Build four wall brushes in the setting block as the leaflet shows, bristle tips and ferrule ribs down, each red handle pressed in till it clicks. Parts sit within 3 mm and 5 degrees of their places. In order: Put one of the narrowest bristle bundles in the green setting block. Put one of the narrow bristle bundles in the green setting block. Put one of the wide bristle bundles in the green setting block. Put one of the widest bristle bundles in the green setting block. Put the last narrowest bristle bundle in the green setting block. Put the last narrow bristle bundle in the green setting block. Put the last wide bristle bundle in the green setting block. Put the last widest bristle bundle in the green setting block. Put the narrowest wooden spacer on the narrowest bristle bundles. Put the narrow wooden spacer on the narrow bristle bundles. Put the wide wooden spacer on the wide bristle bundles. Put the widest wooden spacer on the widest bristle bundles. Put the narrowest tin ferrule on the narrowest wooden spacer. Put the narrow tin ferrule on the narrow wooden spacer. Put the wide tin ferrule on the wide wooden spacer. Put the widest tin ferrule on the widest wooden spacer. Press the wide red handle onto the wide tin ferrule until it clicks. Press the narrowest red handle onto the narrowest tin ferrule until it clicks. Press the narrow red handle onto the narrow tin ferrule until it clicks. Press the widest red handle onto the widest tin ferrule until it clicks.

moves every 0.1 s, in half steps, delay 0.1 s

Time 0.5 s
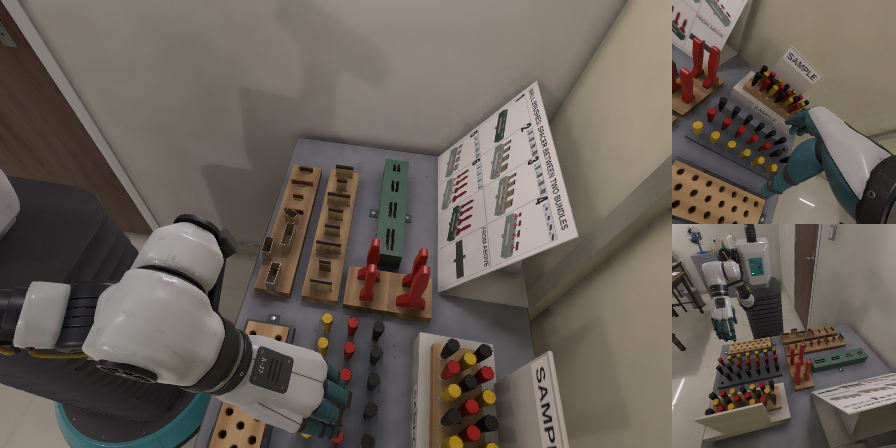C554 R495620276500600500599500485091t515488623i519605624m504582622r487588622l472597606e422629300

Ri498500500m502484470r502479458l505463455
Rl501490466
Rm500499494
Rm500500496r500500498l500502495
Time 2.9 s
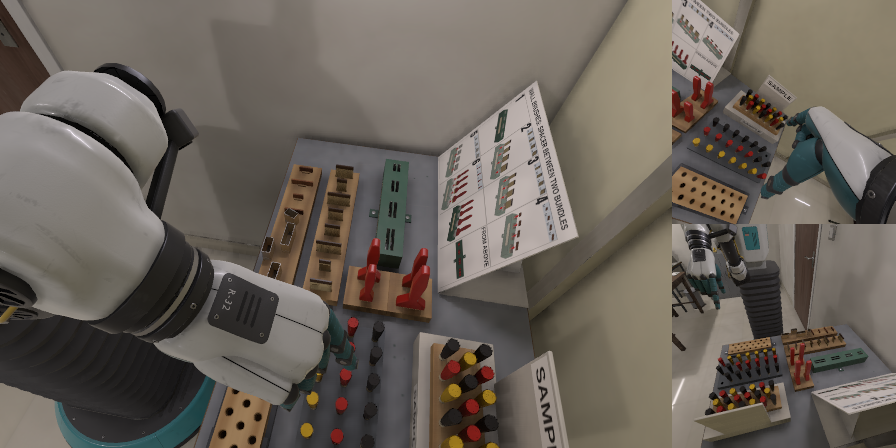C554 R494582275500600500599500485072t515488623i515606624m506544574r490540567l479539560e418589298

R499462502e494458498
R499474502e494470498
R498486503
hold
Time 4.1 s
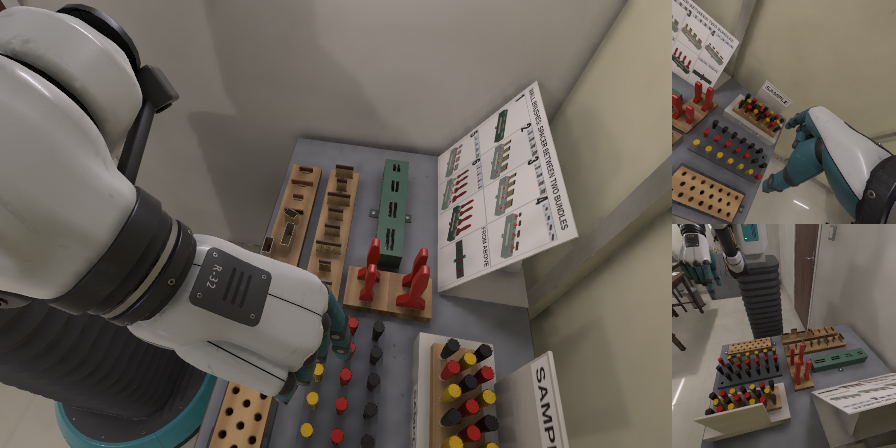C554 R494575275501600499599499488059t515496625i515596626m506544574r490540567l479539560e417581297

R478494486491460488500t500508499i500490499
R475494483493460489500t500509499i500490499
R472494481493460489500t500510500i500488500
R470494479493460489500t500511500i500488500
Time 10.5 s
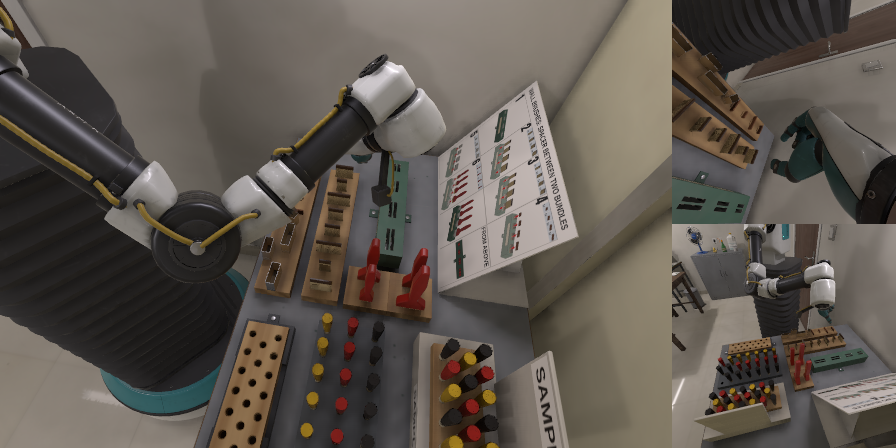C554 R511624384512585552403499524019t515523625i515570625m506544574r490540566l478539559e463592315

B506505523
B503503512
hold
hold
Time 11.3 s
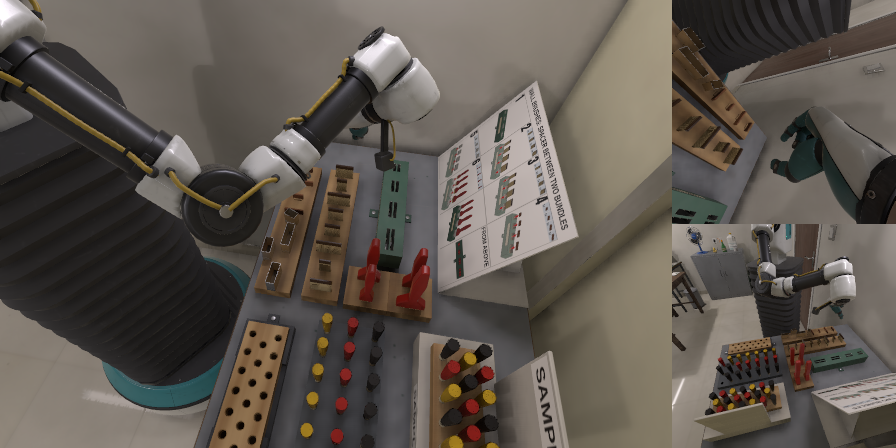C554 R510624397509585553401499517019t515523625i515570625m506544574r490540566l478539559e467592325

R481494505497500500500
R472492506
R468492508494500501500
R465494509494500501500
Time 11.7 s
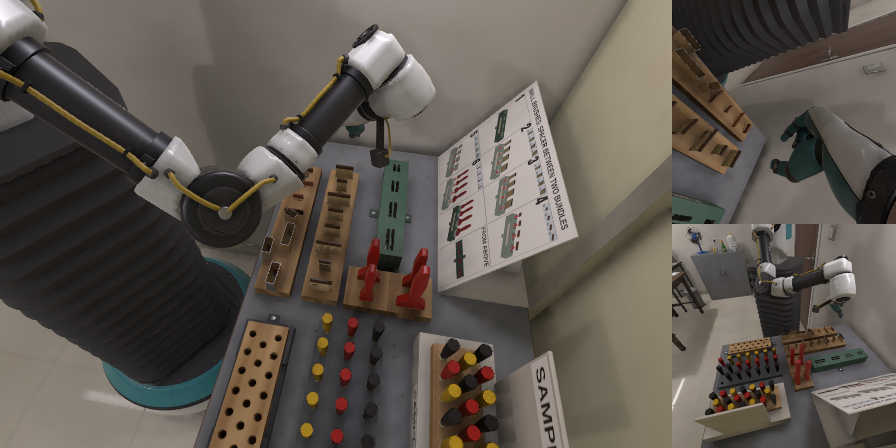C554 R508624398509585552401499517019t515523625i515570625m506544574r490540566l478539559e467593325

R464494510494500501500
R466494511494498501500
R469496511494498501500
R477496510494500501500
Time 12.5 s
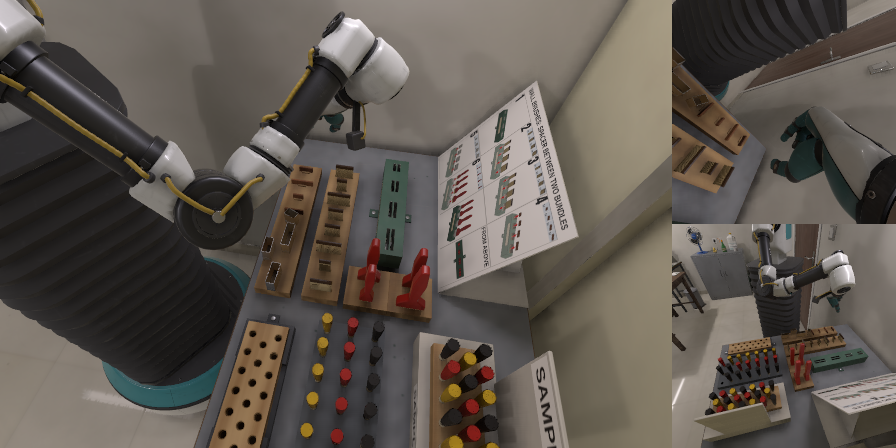C554 R498623401507589545401500517019t515523625i515570625m506544574r490540566l478539559e463597327

R515502507494500501500
R522524504494500501500
R526550502494500501500
R532582502496500499500
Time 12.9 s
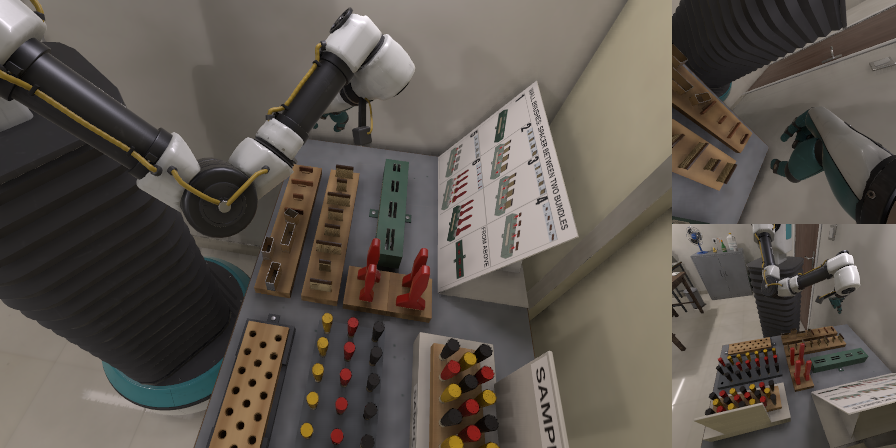C554 R501625402507590542401500516019t515523625i515570625m506544574r490540566l478539559e463597333

R534602501496500499500
R532614502493500499500
R527612501
R517590501494500498500
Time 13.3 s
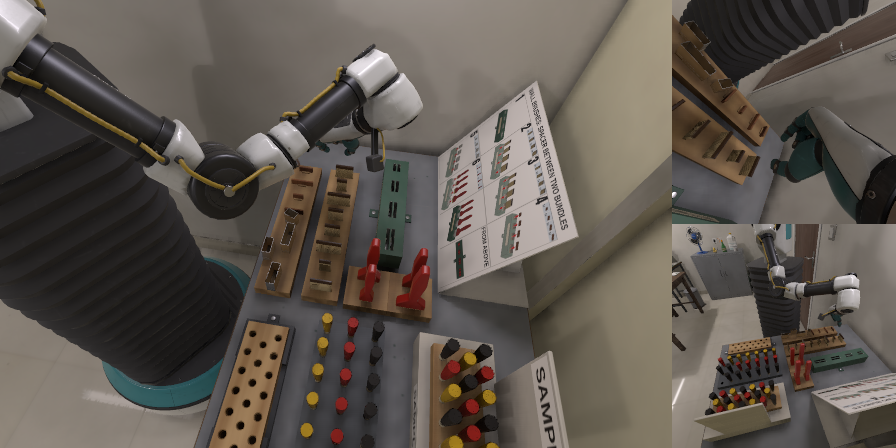C554 R508643402506592539401499516019t515523625i515570625m506544574r490540566l478539559e462599343

R511562499
R506532499
R501512498498500499500
hold
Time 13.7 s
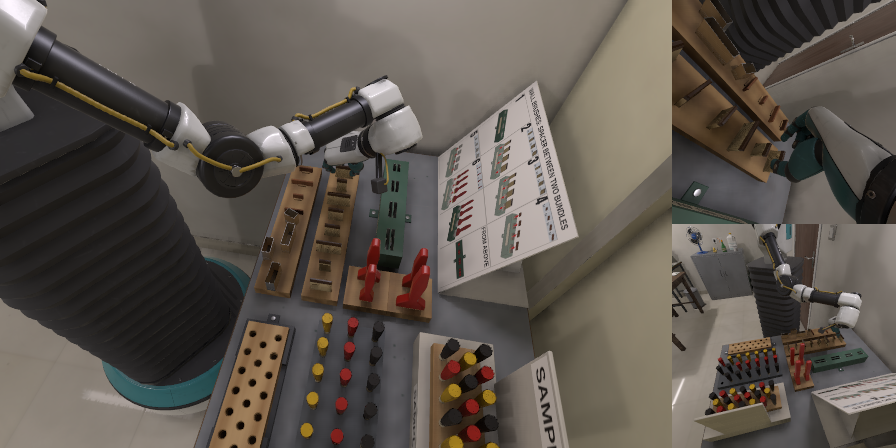C554 R511658402506593537401500516019t515523625i515570625m506544574r490540566l478539559e463598351

hold
hold
R496516499
R494534498501500498500
R494536498
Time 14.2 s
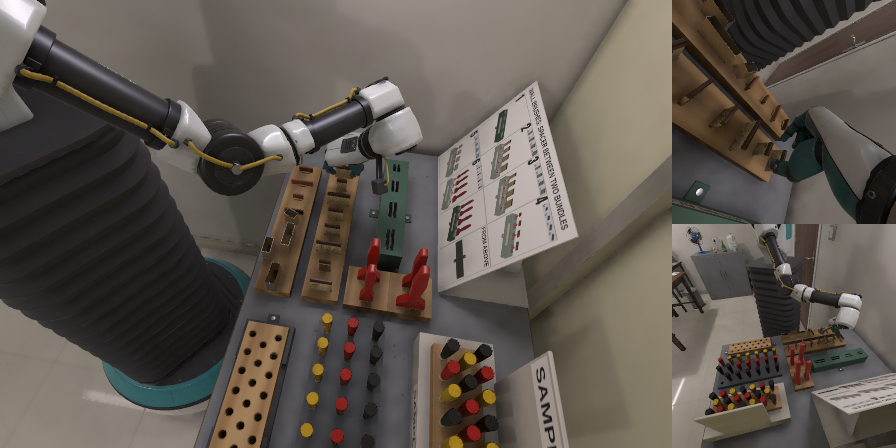C554 R511659402506593537401500516019t515523625i515570625m506544574r490540566l478539559e463597352

R497522500
hold
R497500500
hold
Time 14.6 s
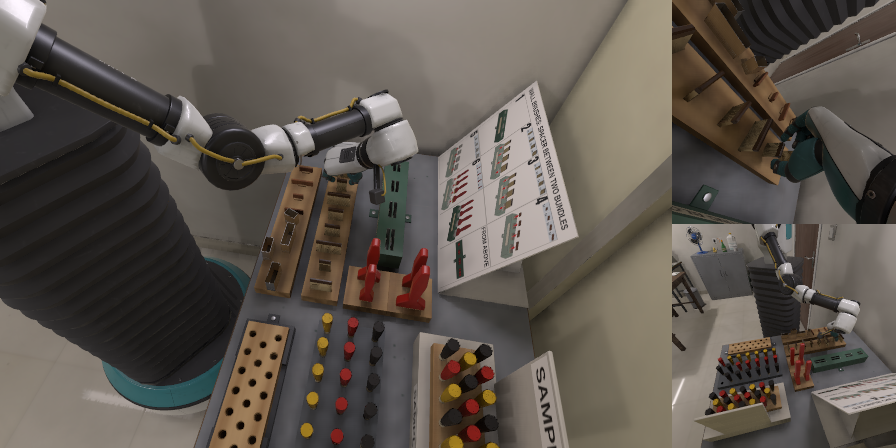C554 R511665402506593537401500516019t515523625i515570625m506544574r490540566l478539559e463597354

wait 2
Rt500508500i500495500
hold
Rt500508500i500495500
Rt500502499
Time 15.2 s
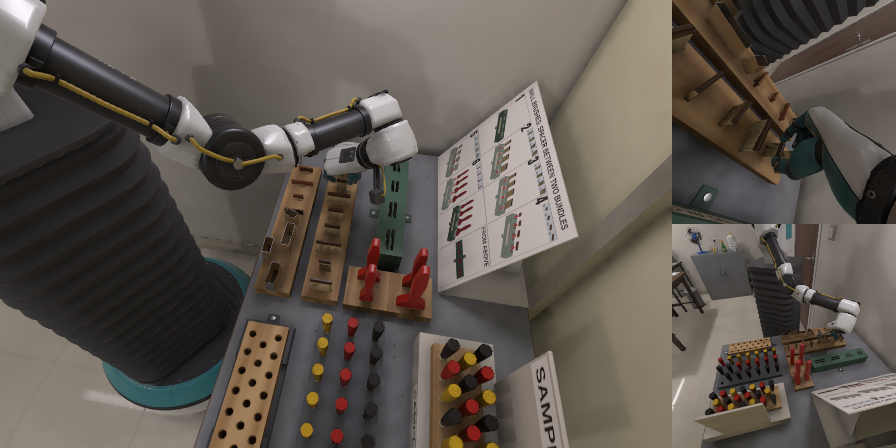C554 R511665402506593537401500516012t515528625i515567626m506544574r490540566l478539559e463597354

Rt501509498i501491498m500500499r500500499
Rt502516495i502484495m500500497r500500497l501500497
Rt502522492i503478492
Rt502522492m500500497r500500497
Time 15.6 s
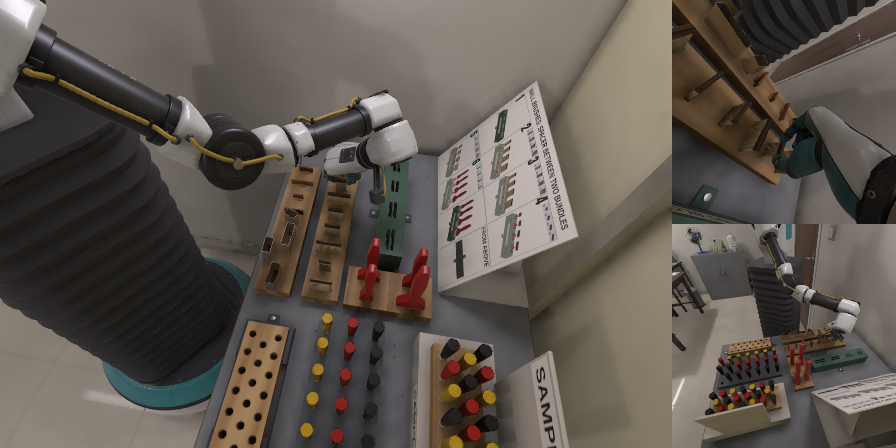C554 R511665402506593537401500516009t515530625i515565625m506544573r490540565l479539558e463597354

Rt502522492m500500497r500500497l501500498
Rm500500497r500500497l501501498
R497492500m500500497r500500497l500500498
R497466500m500500497r500500497l500500498
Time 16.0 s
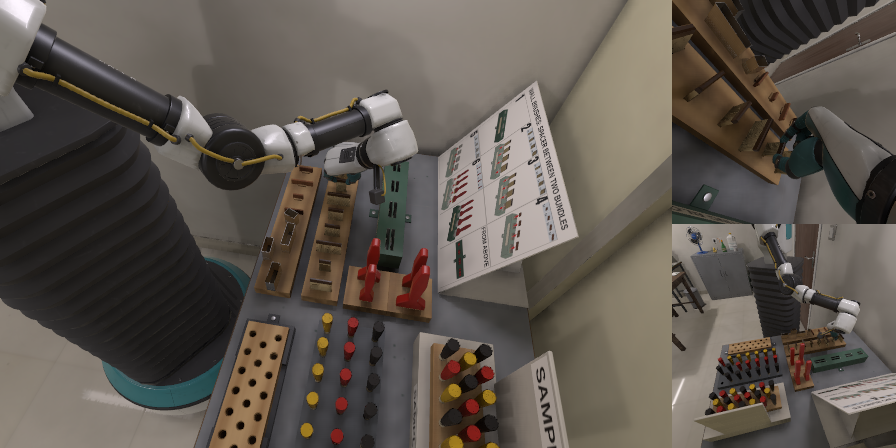C554 R511665402506593537401500516008t515531624i515565625m507544569r490540561l479540555e463597354

R497438500500502500500
R502432501500512500500m500500497r500501498l500501498
R508446503500524500500
R514460508500536500500m500500497r500501498
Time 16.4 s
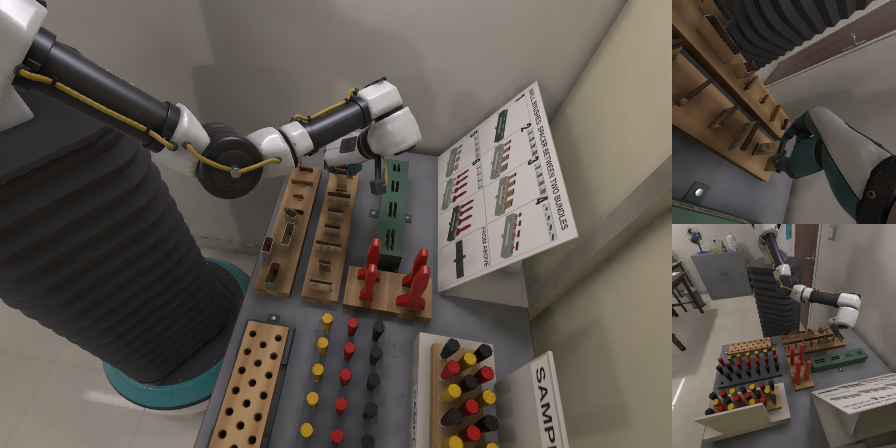C554 R511656402507593537402501518008t515531624i515565625m507544566r490540558l479540553e462598349

R520468513500542500500
R526474515500546500500m500501498r499501499l500501499
R532480517502546501500
R535486517500546500500
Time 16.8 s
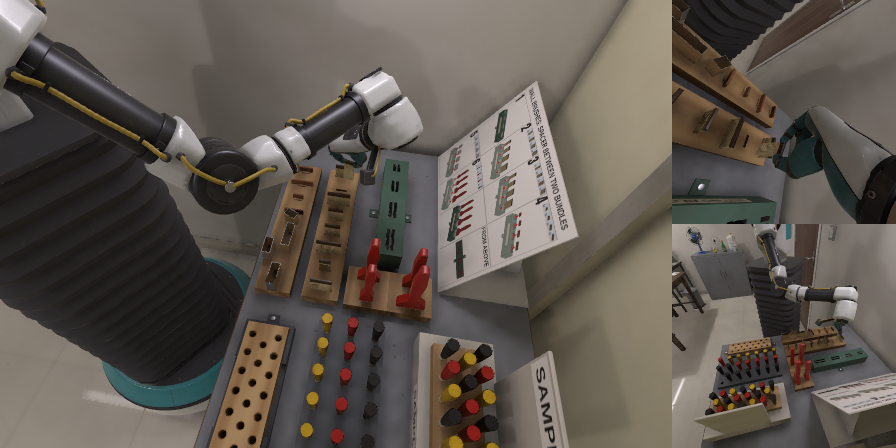C554 R515650404516593533410501543009t515531624i515565625m507544563r490541557l478541552e462599343

R539492518500544500500r500502499
R541494519501544498500
R544496522501544498500
R544496522501546498500
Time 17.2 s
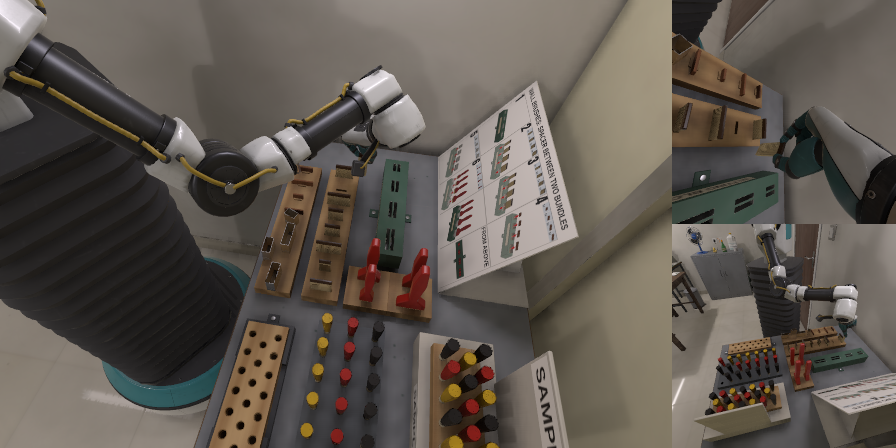C554 R523649407525593527426500567009t515531624i515565625m507545562r490543556l478542551e462599343

R546496523501546498500
R544494522500546497500
R543496523498544499500
R540498521500544500500
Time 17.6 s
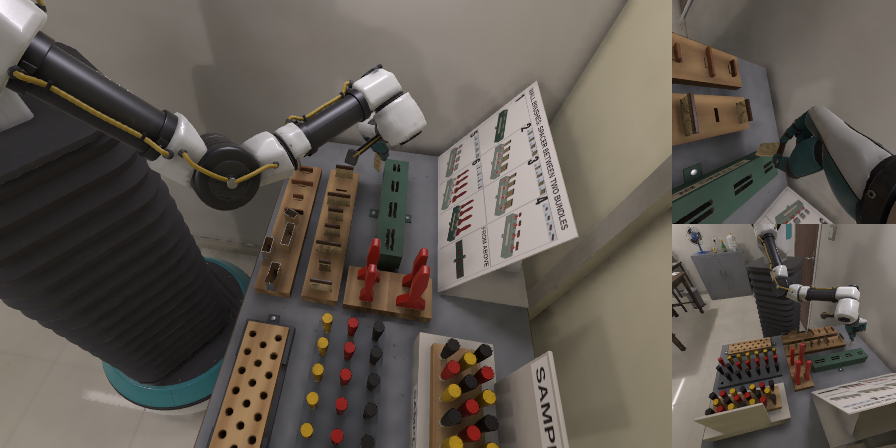C554 R533649411532593519450500586009t515531624i515565625m507545562r490543556l478542551e462599346

R540498521501544498500
R535498520500546497500
R532498517500546497500
R526498515498546499500
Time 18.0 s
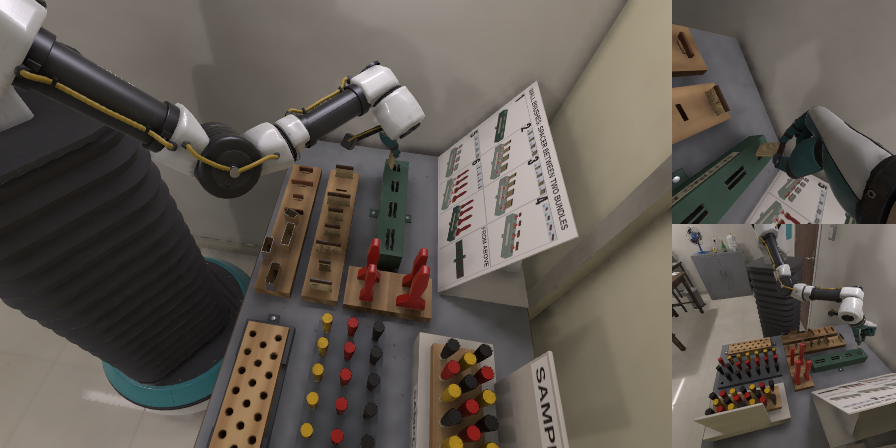C554 R541649414536593508477500597009t515531624i515565625m507545562r490543556l478542551e461599352

R521498512498544499500
R514500511500540500500t501521493i504478492
R508498506501534498500
R502498504500522497500
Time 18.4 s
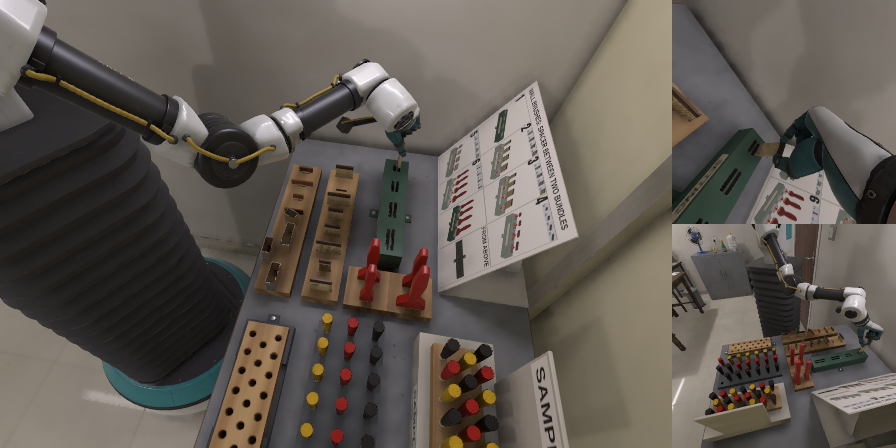C554 R546650416537593497506501600009t515531624i515565625m507545562r490543556l478542551e459599357

R497496500500510497500
hold
hold
hold
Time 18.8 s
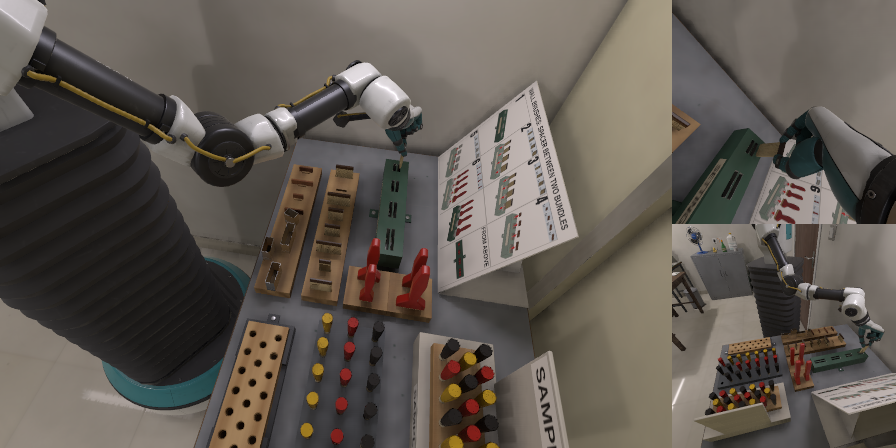C554 R547650417537593494516500599009t514531624i516565625m507545562r490543556l478542551e457600358

R496504499504500498500
R494514498508502496500
R494520495
R495518496504500498500
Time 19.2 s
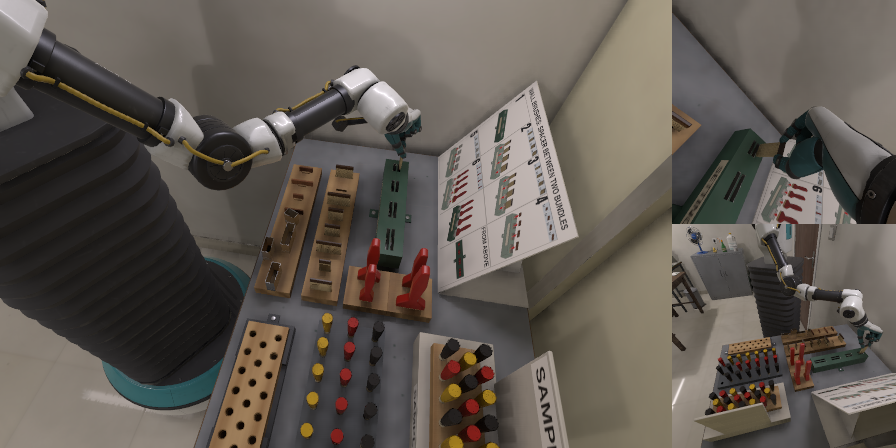C554 R546652417538592497516497599009t514531624i516565625m507545562r490543556l478542551e457601357

hold
R497504500
hold
R497496500t504521493
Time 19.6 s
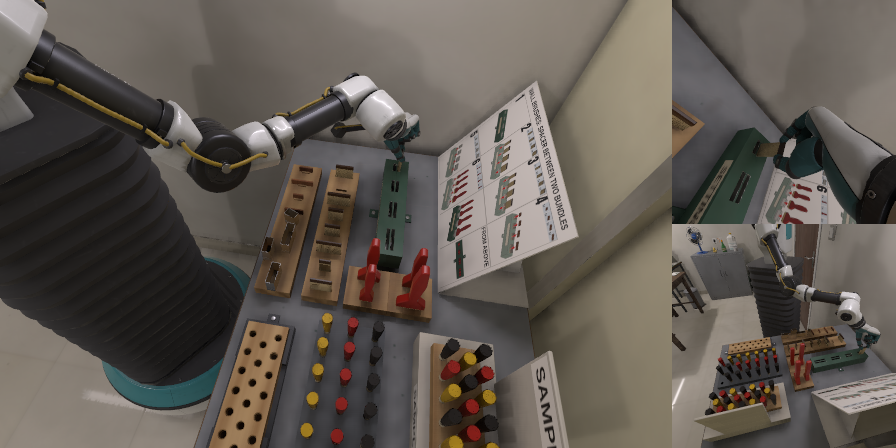C554 R546654416539592498516496599009t514531624i516565625m507545562r490543556l478542551e456602357

hold
hold
R497528500
R497558500
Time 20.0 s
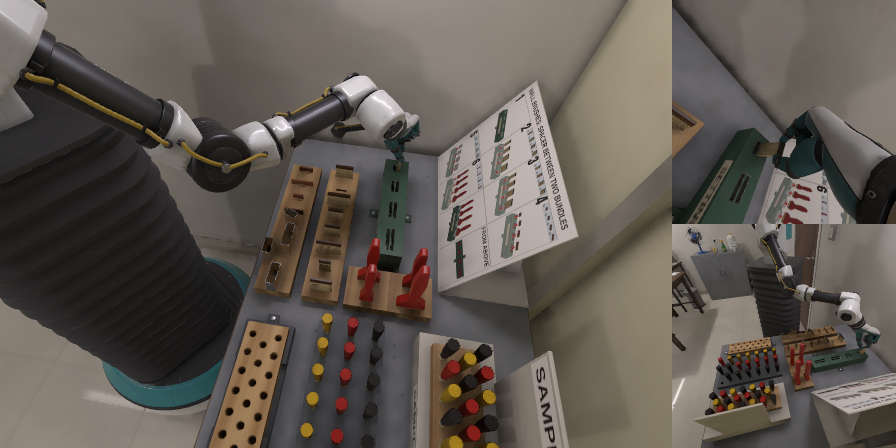C554 R546654416539592498516496599009t515531624i516565625m507545562r490543556l478542551e456602357

R496560502
R497534500
R497510500
hold
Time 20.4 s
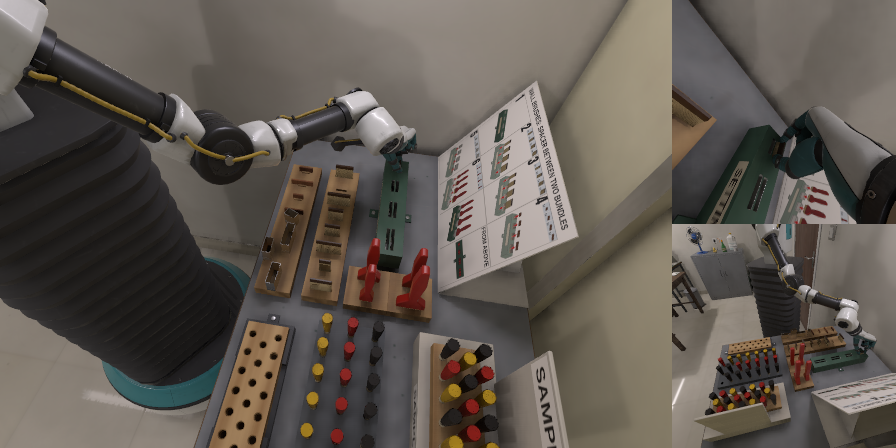C554 R547664417539592497516496599009t515531624i516565625m507545562r490543556l478542551e457600360

hold
hold
Rt502511497i501489497
Rt500501500i500500501
R496498499t500498500i500502500
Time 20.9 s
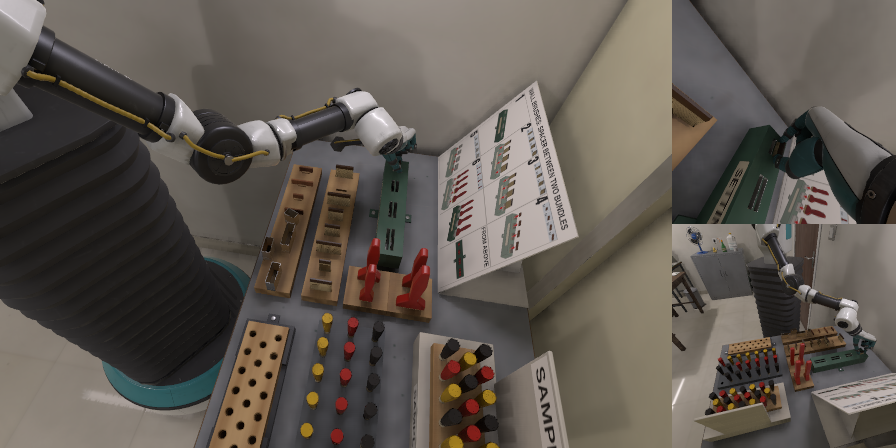C554 R546664417539592497516496599009t514531624i516565625m507545562r490543556l478542551e457600360

R498494499t500496500i500504500
R498480499t501488500i500510499m500499503r500499502l500499501
R497464498502502501500t502486500i500510500m500499506r500497503l501497503
R489462494500512500500t501492500i500505500r500498506l501498505
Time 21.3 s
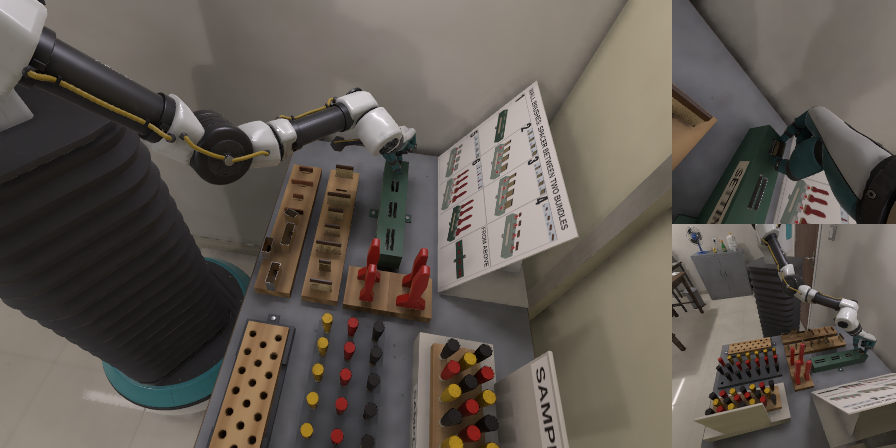C554 R546663417539592497516496599017t514525624i515571626m507545563r490543556l478541551e457601359

R483470489500524500500m500500506r500499504
R475482483499536502500t500501500i500499500m499500506l500500502
R472486478499542502500r500500502l500500502
R464490472499544502500m500500503
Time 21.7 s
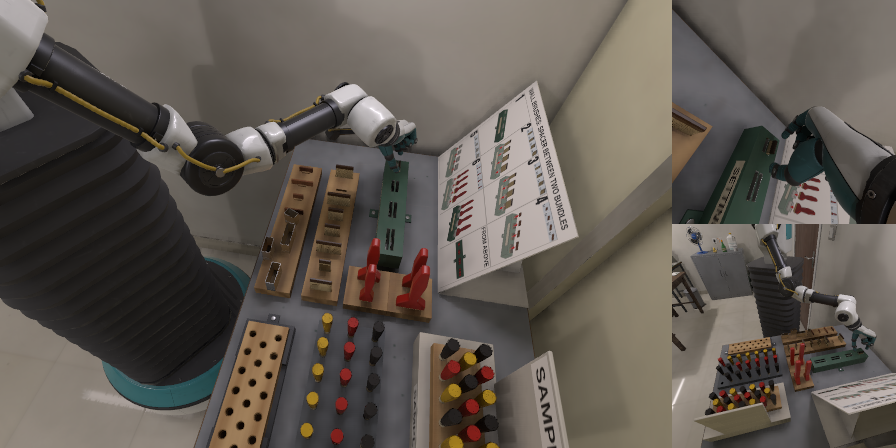C554 R544658414537593492529496596028t515517624i515576626m506544571r490541561l479539556e452605356

R460490467500546500500r500500502
R454492462500546500500r500500502l501500502
R453494459500546500500r500500502
R450496456499544502500r500500502l500500502
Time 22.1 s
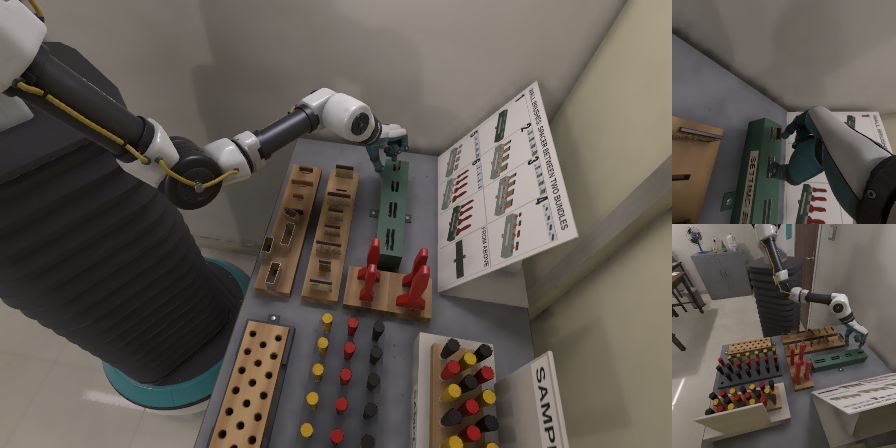C554 R537657408533593482556496583027t515518624i515576626m506544574r490540564l479539558e442610353

R449496455499546502500
R447498454499546502500
R447498454497546500500
R448498452496546502500
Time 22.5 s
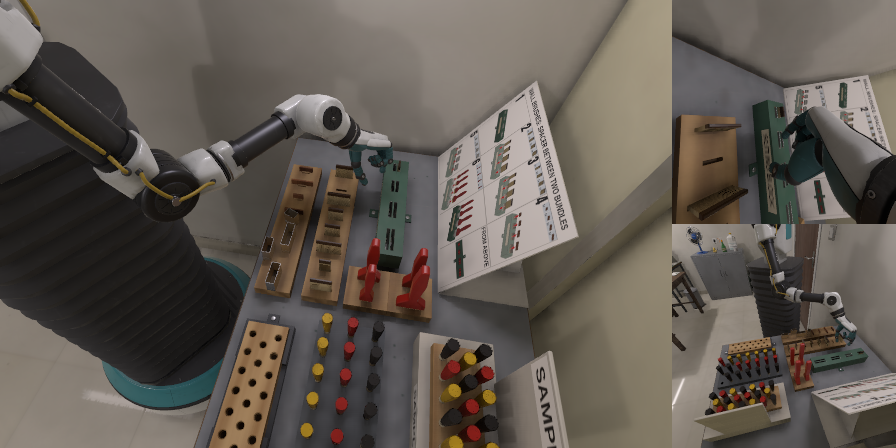C554 R527657399525593474578497563027t515518624i515576626m506544574r490540566l478539560e432614350

R449498455498544503500
R452498458499544502500
R453500459499546502500
R459500461499546502500
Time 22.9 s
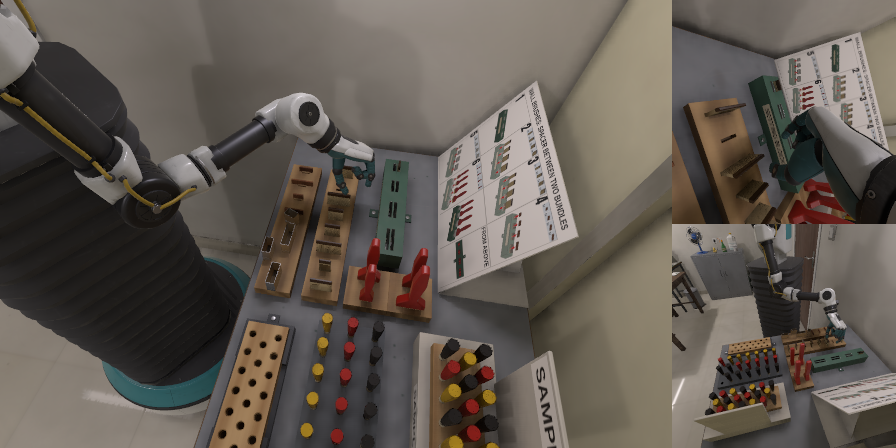C554 R517657390515593467593498538027t515518624i515576626m506544574r490540566l478539560e425616349

R463500466499544502500
R469500471498544503500
R474500478498544503500
R482500484499542502500
